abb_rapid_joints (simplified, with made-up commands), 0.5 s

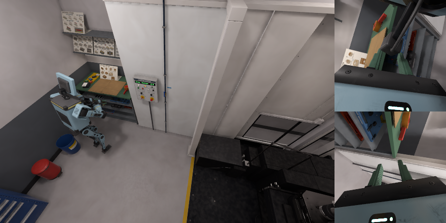R joints 48 7 -77 97 -34 -101 -20, 481 -30 934, 89 -32 -32, 39 16 91, 40. L joints 82 43 -121 127 -29 -70 36, 431 115 942, 89 -34 -31, -38 -16 -91, 40. Torso joints 503. Base. Camera -440 -1802 2589, 57 33 -75, 49 -87 0
T_ROB_R: MoveAbsJ [48.2,6.9,-77.2,96.9,-34.3,-101.4,-20.4], v10, fine, tool0;
T_ROB_R: g_MoveTo 40.3;
T_ROB_L: MoveAbsJ [82.1,43.3,-121.1,127.4,-28.9,-70.5,35.6], v10, fine, tool0;
T_ROB_L: g_MoveTo 40.2;
Set_torso [503.0];
Set_base [0.0,0.0,0.0];

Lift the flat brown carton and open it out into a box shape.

T_ROB_R: MoveAbsJ [48.2,6.7,-77.2,96.7,-34.2,-101.3,-20.5], v80, fine, tool0;
T_ROB_L: MoveAbsJ [82.2,43.4,-121.1,127.3,-29.0,-70.2,35.7], v80, fine, tool0;
Set_base [16.6,34.5,-0.4];
